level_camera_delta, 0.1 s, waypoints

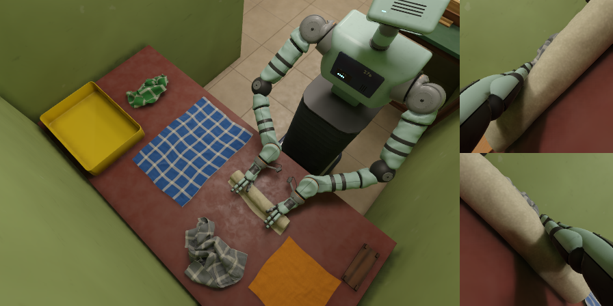R 82 1182 362, -34 88 -32, -65 -47 -60, 25, tips 48 87 62, 23 121 81, 3 129 86. L 211 1182 223, -35 89 -31, 64 47 61, 25, tips 46 -87 63, 23 -121 82, 3 -129 85. Base. Camera 1178, 1 91 40, 100 -1 0

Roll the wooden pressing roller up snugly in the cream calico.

R480502482500501501502t500498503m500500500 L480502482499501500501t500501502i500501500 B500500500
